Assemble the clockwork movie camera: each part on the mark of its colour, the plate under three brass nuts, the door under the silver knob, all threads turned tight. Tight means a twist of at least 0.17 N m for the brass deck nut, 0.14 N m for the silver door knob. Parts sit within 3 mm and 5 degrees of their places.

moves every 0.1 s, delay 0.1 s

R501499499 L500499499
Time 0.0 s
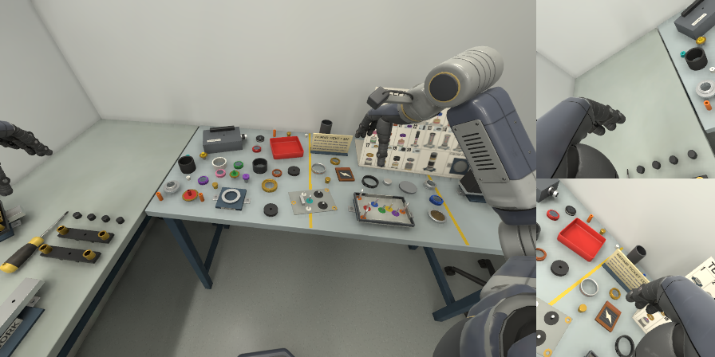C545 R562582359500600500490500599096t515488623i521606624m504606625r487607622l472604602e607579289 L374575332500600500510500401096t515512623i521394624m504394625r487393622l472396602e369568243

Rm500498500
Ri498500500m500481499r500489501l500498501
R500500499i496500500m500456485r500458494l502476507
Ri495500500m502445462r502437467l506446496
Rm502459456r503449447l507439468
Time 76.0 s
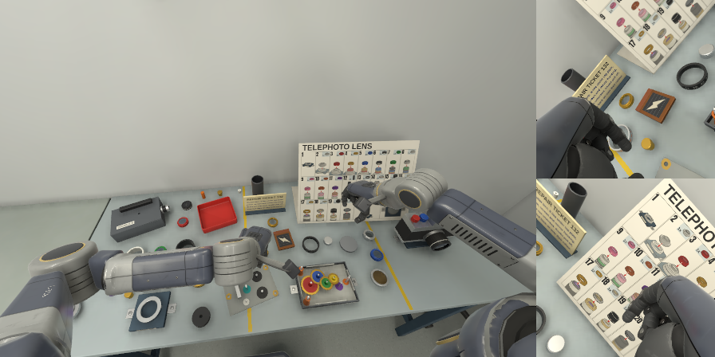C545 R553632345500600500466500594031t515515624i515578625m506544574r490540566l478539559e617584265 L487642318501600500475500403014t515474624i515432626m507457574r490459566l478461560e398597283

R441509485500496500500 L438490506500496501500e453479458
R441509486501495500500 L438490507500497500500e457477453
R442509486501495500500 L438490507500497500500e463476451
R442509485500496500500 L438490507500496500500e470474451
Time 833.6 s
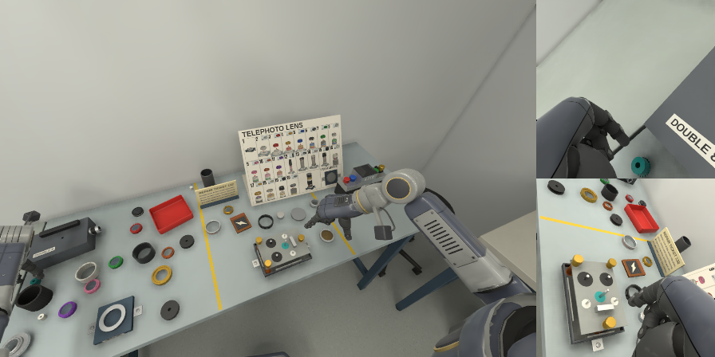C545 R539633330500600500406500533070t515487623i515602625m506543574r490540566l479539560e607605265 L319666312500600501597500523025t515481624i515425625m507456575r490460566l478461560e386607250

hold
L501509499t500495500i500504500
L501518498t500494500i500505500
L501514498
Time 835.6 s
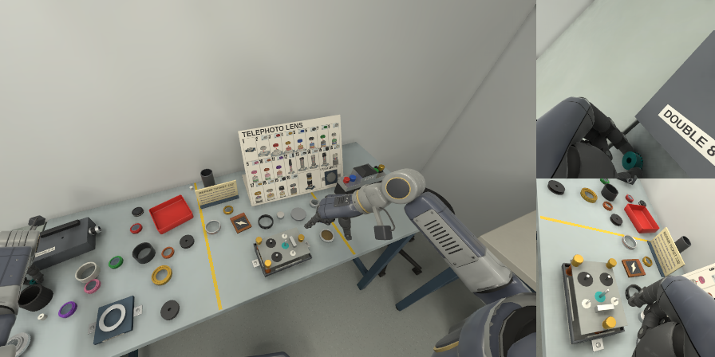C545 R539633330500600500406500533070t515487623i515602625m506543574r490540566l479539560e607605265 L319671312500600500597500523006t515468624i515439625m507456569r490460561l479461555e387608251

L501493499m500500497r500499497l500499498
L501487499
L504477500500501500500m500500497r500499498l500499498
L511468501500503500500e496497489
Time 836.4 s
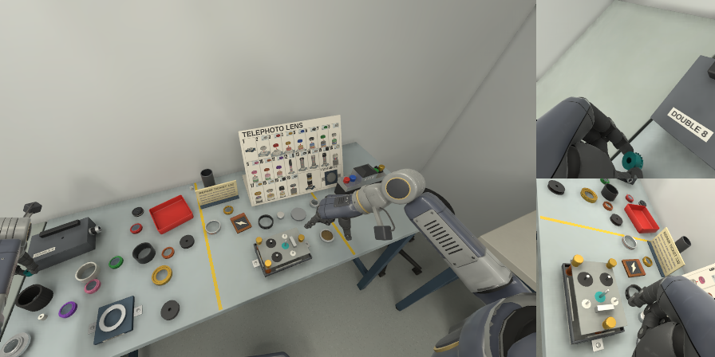C545 R539633330500600500406500533070t515487623i515602625m506543574r490540566l479539560e607605265 L331652313499600501599501510006t515468624i515439625m507456563r490458557l478459551e387610241

L553479506499516499500e508510488
L554483506499516499500e508509492
L555486507500516499500e508509494
L555488507500516499500e508507496
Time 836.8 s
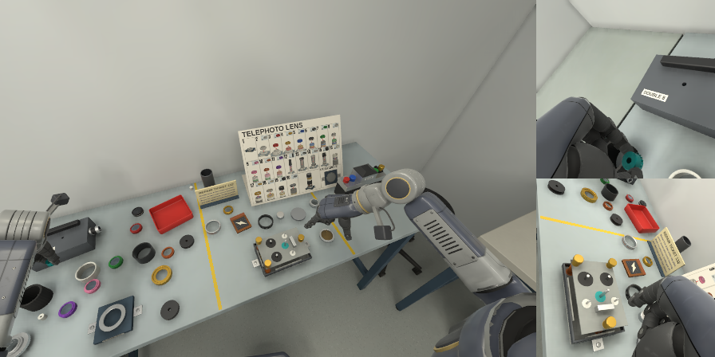C545 R539633330500600500406500533070t515487623i515602625m506543574r490540566l479539560e606605265 L354643316499600500599501487006t515468624i515439625m507455562r490458556l478458551e391615236

L555490506500517499500e508507498
L555491506500517500500e507506501
L555492506500516500500e505505504
L555494506500516499500e505504507
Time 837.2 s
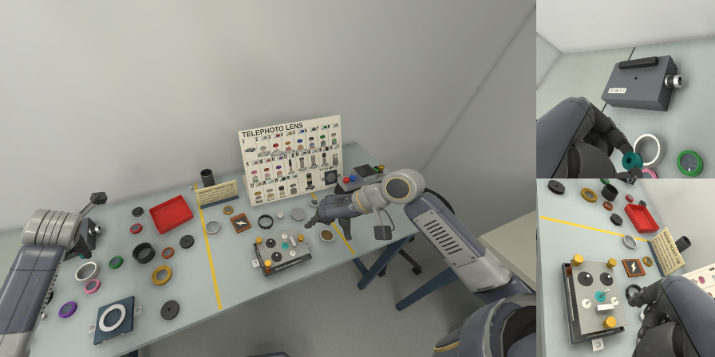C545 R539633330500600500406500533070t515487623i515602625m506543574r490540566l479539560e606605265 L375639318499600501594501465006t515468624i515439625m507455562r490458556l478458551e394617236

L555495506499517499500e504504510
L555495506499517500500e504503513
L555496506500516500500e504502515
L555497506500516499500e504501518
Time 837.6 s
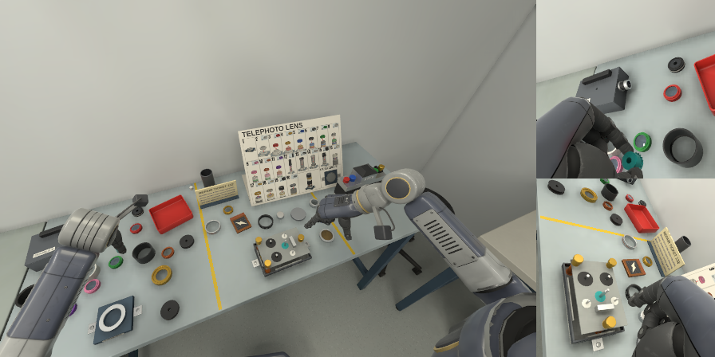C545 R539633330500600500406500533070t515487623i515602625m506543574r490540566l479539560e606605265 L403636322499600500580501440006t515468624i515439625m507455562r490458556l478458551e396619241

L555498506500517499500e504501521
L554499506500517499500e506501523
L554499506500516499500e507500526
L555500506500516500500e509499529
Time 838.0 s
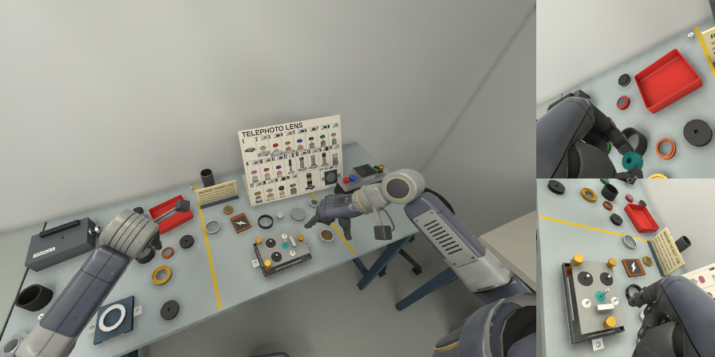C545 R539633330500600500406500533070t515487623i515602625m506543574r490540566l479539560e606605265 L427635324500600500562500422006t515468624i515439625m507455562r490458556l478458551e398619251

L555500506500517500500e511498530
L554501506500517499500e512498530
L554502506500516499500e515497530
L554502506501516500500e517496531
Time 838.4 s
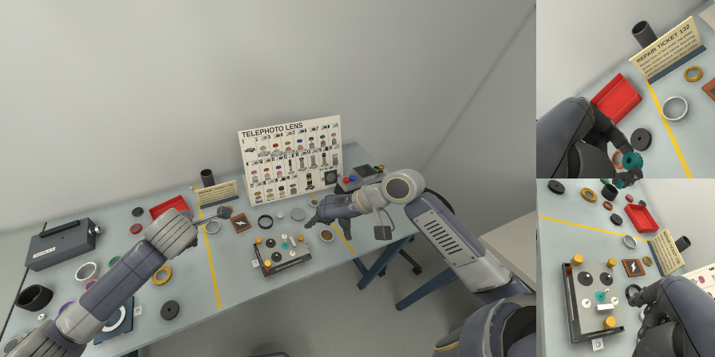C545 R539633330500600500406500533070t515487623i515602625m506543574r490540566l479539560e606605265 L451636327500600499541500409006t515468624i515439625m507455562r490458556l478458551e404618265

L554503506501516500500e519495530
L554504506500516499500e521495528
L554505506500517499500e522493527
L553506505500517499500e523493526
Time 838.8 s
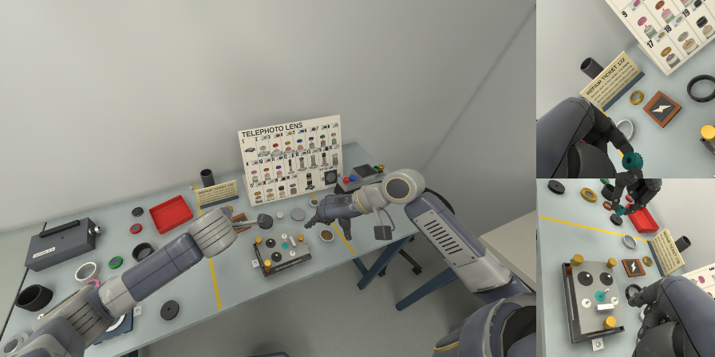C545 R539633330500600500406500533070t515487623i515602625m506543574r490540566l479539560e606605265 L476638330499600500517500401006t515468624i515439625m507455562r490458556l478458551e414615278

L553507505500516499500e525493524
L552509506501516500500e526492521
L548511506501515500500e524493517
L541512504501513499500e521495513
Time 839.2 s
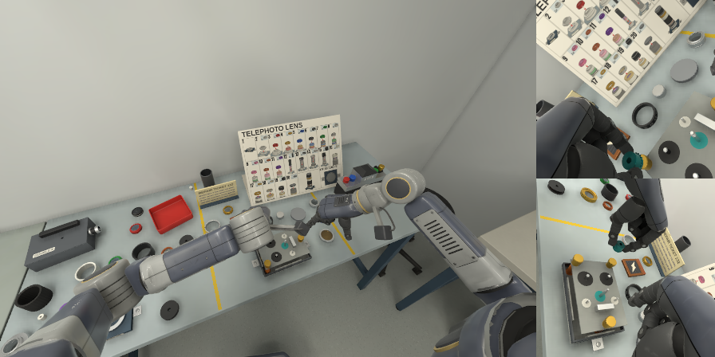C545 R539633330500600500405500533070t515487623i515602625m506543574r490540566l479539560e606605265 L499642333499600500492500400006t515468624i515439625m507455562r490458556l478458551e425612288

L530514503500509499500e515498507
L518514502500506499500e510500502
L508509501
hold
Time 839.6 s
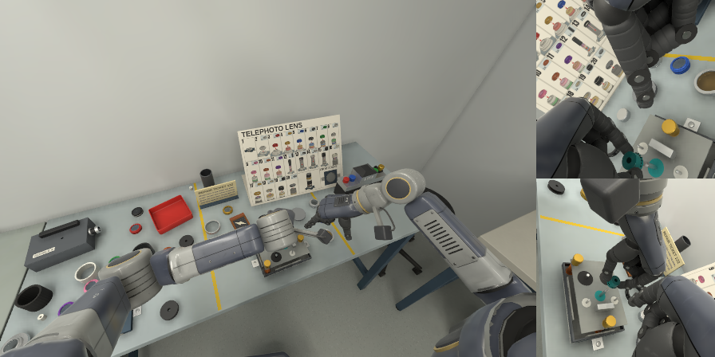C545 R538633330500600500406500533070t515487623i515602625m506543574r490540566l479539560e606605265 L511648334499600500480499402006t515468624i515439625m507455562r490458556l478458551e430611290

hold
hold
hold
hold
L498499498
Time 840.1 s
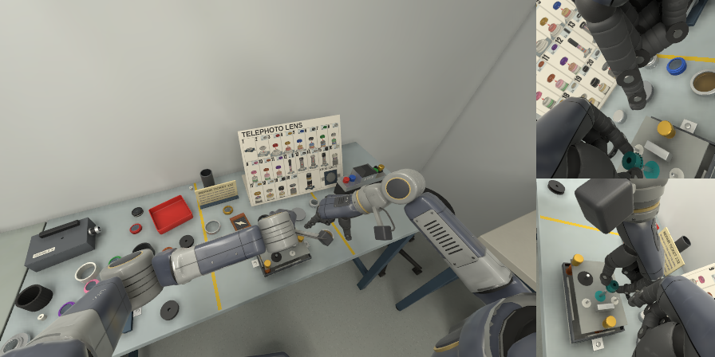C545 R539633330500600500406500533070t515487623i515602625m506543574r490540566l479539560e606605265 L512648334500600500480500402006t515468624i515439625m507455562r490458556l478458551e430611290

L497499498
hold
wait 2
L499500500
L499503501
